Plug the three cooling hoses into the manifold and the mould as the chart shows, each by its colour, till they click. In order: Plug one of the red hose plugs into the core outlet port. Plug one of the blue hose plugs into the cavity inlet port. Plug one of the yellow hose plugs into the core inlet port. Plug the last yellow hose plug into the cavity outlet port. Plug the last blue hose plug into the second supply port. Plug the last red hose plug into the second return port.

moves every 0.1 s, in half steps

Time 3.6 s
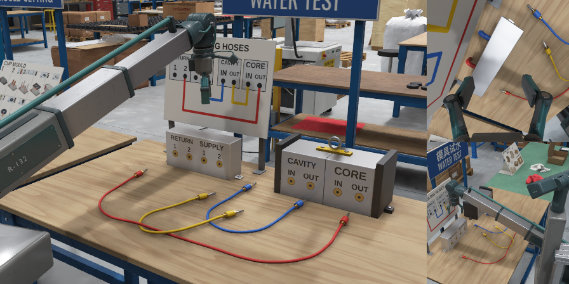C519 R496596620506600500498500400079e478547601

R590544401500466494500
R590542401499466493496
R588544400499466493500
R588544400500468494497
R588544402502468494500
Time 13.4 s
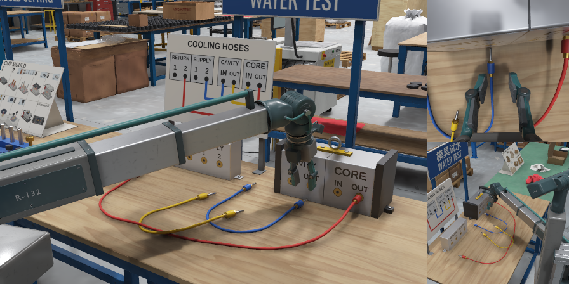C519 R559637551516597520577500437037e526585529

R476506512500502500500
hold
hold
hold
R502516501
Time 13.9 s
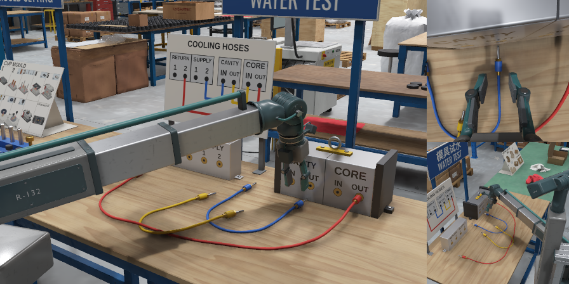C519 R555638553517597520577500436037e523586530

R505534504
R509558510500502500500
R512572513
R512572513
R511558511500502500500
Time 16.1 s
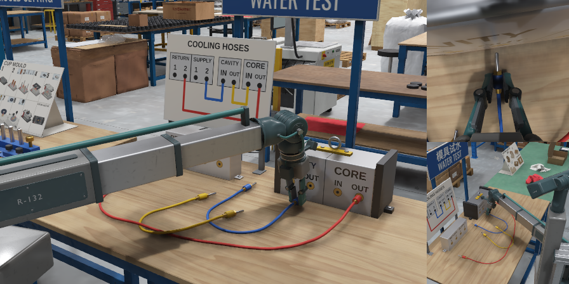C519 R556650555517597520576500435017e524596532

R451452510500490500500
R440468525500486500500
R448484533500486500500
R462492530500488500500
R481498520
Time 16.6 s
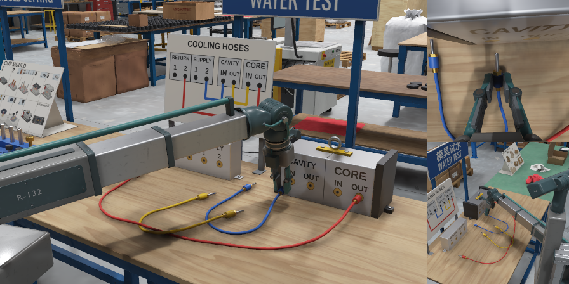C519 R546643560515597521581500442017e516590535

hold
hold
R500500500
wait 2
R506498507497500501500
R510498513497500503500
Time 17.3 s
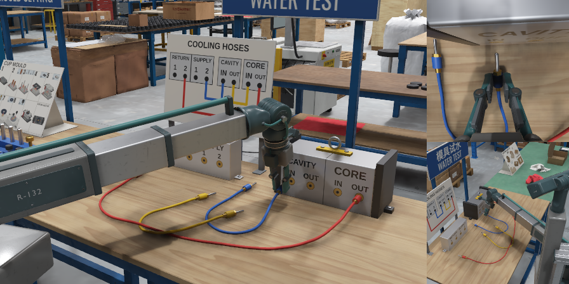C519 R545643561515597521582500443017e515590536

R515498521
R516500524
R518500525
R518500525
R521500528
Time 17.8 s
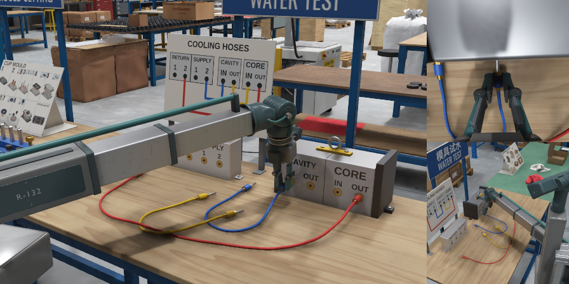C519 R548643564512598518582500443017e519590540

R526502537503500497500
R532502543507500494500
R536502549
R533498546
R523496533
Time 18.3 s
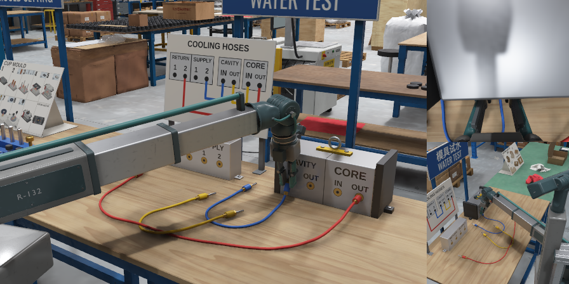C519 R551643569514597519582500443017e522590545

R519498527
R514500519
R502502505500500500500
R497500497500500500500
R496500494
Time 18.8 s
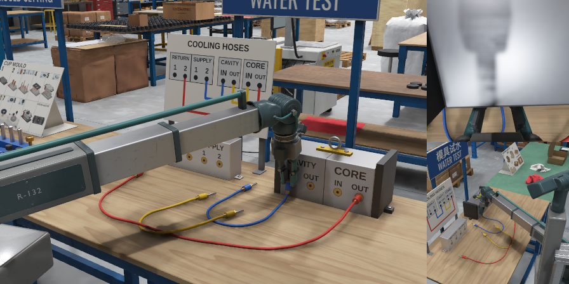C519 R552642570513597519582500443017e524590547

R496502494
hold
hold
R499504497
hold
R499504497500500500510
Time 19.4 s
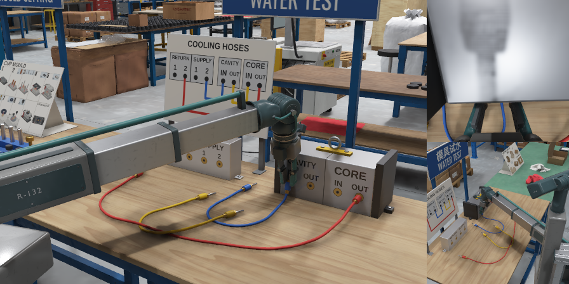C519 R552642570514597519582500443017e523589546

hold
hold
hold
hold
hold
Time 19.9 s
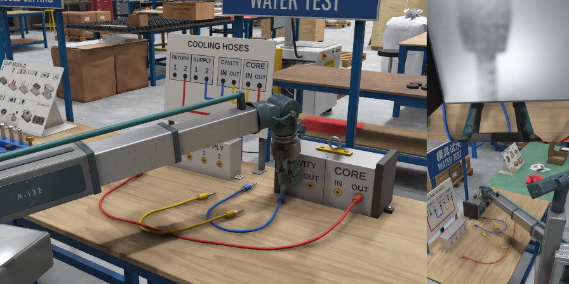C519 R552643570514597519582500443027e523590546

R496500494
R489502485
R483504473
R476506464
R474506463
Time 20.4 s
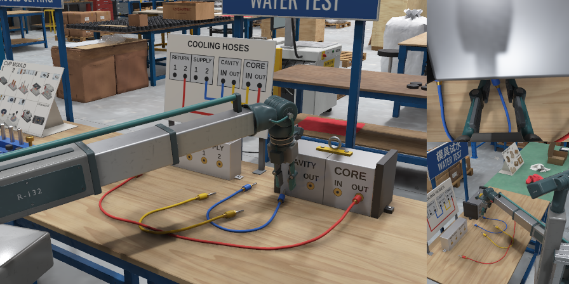C519 R549643565514597519582500443027e520590542

R474506463
R481504473
R489502485
hold
R498500499
R500500500499500502487
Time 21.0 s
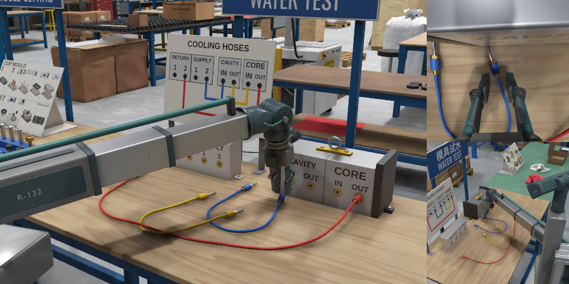C519 R546644561514597519582500443027e516591537

hold
hold
R500500500
hold
hold
R503500503
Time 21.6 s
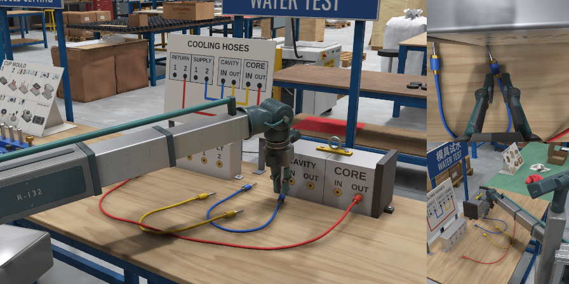C519 R546644561513597519582500443014e517591537

R507500509
R511500515
R512500518
R513500521
R513500521
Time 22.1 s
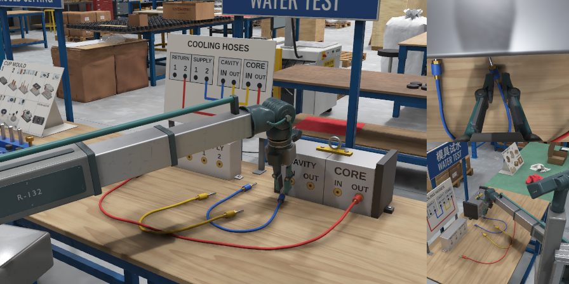C519 R548644564513597519582500443014e519591540

R513500521
R514500519
R511500515
hold
R499500497
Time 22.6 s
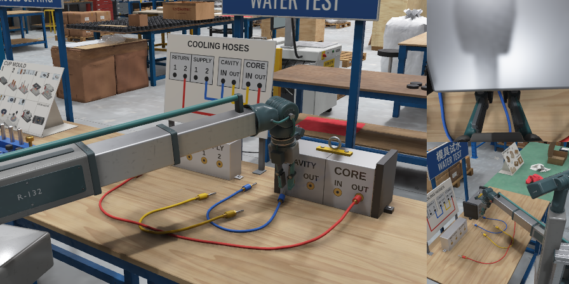C519 R550644567513597519582500443014e521591543

R489500485
R487500479501500498513
R489500485
hold
hold
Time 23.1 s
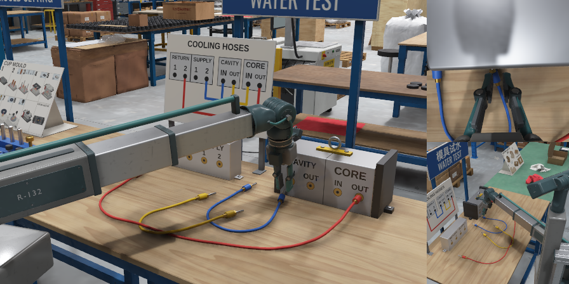C519 R548644565514597519582500443021e519591541

hold
hold
R504498506
R511496515
R517494527
R522494531
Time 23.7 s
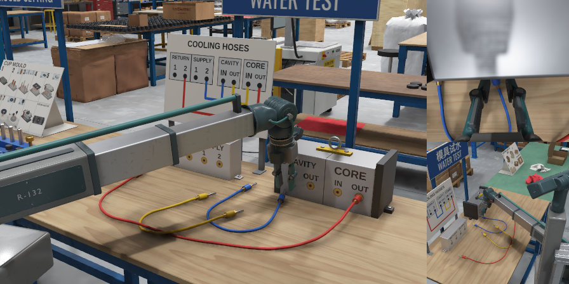C519 R550644567514597519582500443027e521591543

R519494527
hold
hold
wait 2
R500500500500500500473
hold
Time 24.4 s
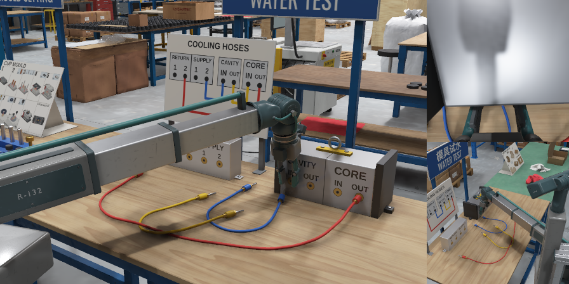C519 R552643570514597519582500443027e523590546

hold
hold
hold
hold
hold
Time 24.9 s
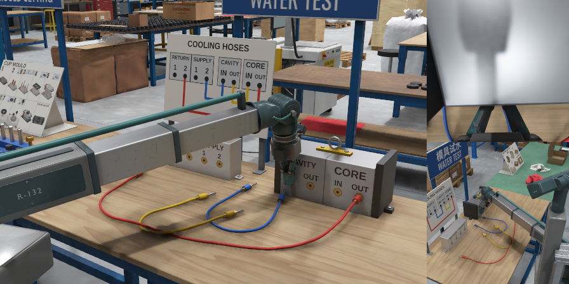C519 R552643570514597519582500443000e523590546

R499500497
hold
hold
hold
hold
R496502494503496499525
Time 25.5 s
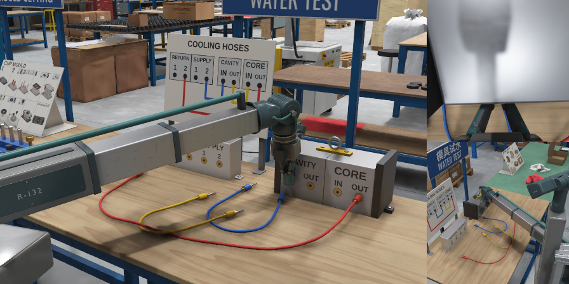C519 R552643570514597519582500443000e523590546

R491502490505492498538
R486504481509486495500
R482504475512480492500
R479504472515478491500
R477504471516476492500
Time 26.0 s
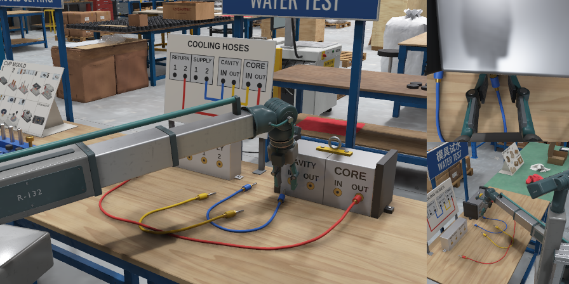C519 R549644566515595527587500452038e519591538

R476508473518476492500
R480514475518478492500
R487526488513482495500
R497540503508488497500
R503546514
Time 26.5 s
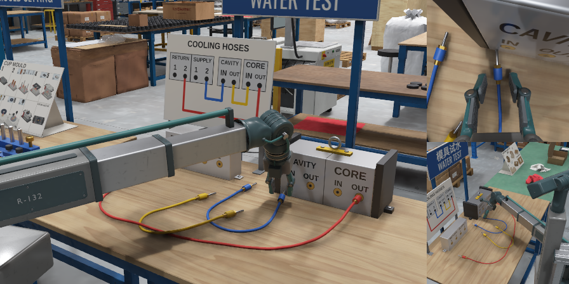C519 R545647562515591539594500465038e515597528

R507542516
R504526510
hold
R499504502
R500500500500500500462
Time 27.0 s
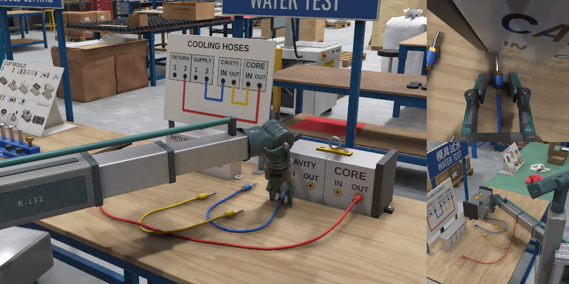C519 R546653564514591540594500466038e516602530

hold
R500500500
hold
hold
hold
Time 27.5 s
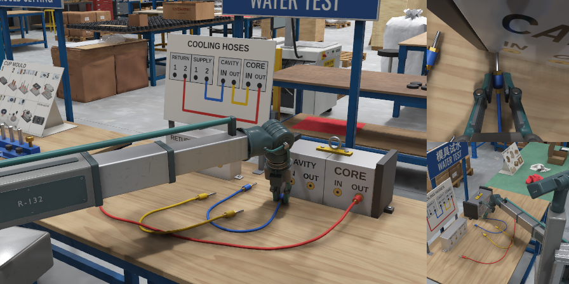C519 R546653564514591540594500466017e516602530

hold
hold
R496486494
R492472488500502500500
R487452479497506501500
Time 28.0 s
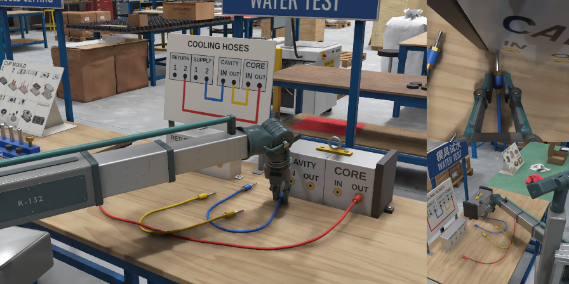C519 R546651564514591540594500466017e516600529

R485442474493510501500
R489454478488518504500
R496474488484526507500
R502490494483530510500
R505496498483530510500
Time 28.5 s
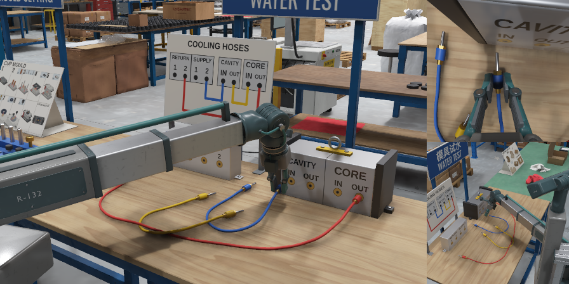C519 R544643560516594532589500455017e513592531

R506498500485524509500
R507500503489518506500
R505500504
hold
hold
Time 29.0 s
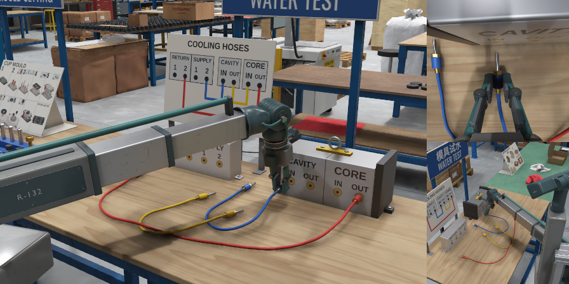C519 R545643560515597521582500443017e515590536

hold
R505500509
R513500516497500501500
R518500525
R521500528500500500500
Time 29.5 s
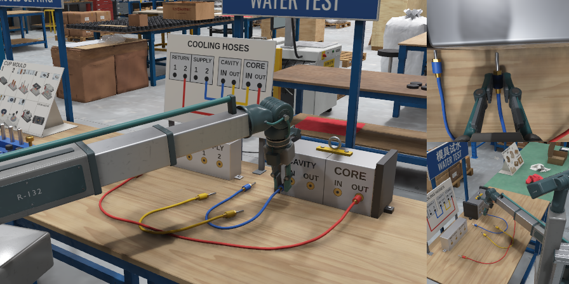C519 R547643563515597520582500443017e517590538

R518500529
R518500529503500499500
R520500530503500499500
R522500531
R523500533
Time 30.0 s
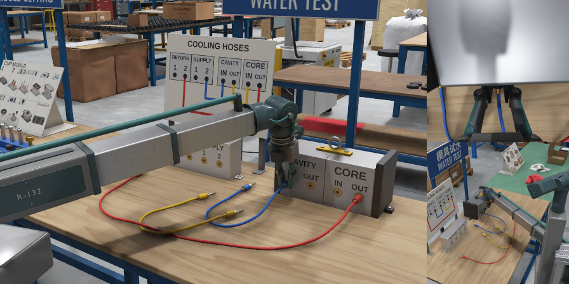C519 R550643567514597520582500443017e521590543

R523500533
R522502531
R514500519
R506500507503500497500
R499500497501500498500
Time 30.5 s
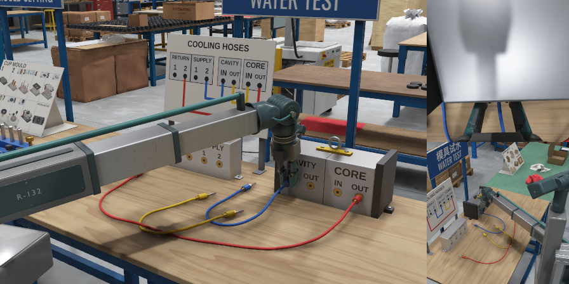C519 R552643570514597520582500443017e523590545

R497500497
R497500497500500500500
hold
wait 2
R497500497499500502515
hold
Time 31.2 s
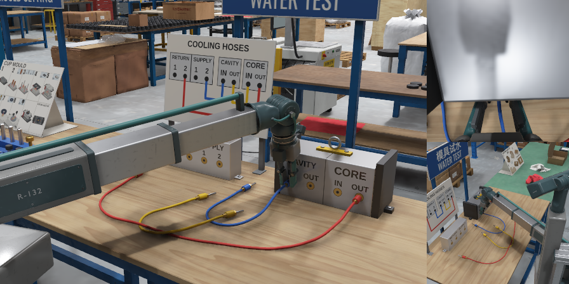C519 R551643569514597520582500443021e522590545

hold
hold
hold
hold
R498492499
R497476497
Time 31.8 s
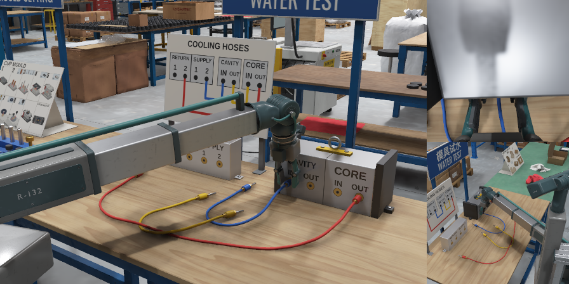C519 R551642569514597520582500443032e522590545

R488454487500502500504
R474432474500504500500
R449434460501510498500
R422456448501516498500
R399488439500524500500
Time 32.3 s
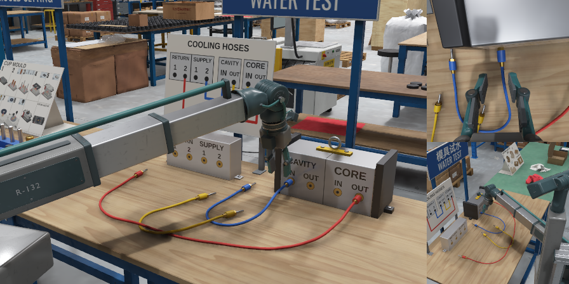C519 R542631562516597519578500437036e514580539

R388508435500526500500
R385518431500528500500
R384522431500528500500
R385522431500528500503
R388522435500528500500
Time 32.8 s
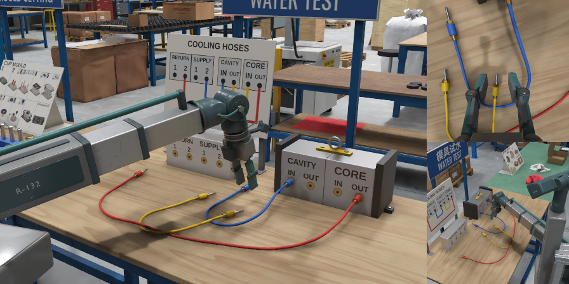C519 R518635548520597516564500423037e488584526

R403518445500524500500
R425514456500518500500
R453510472500512500500
R476506486
hold
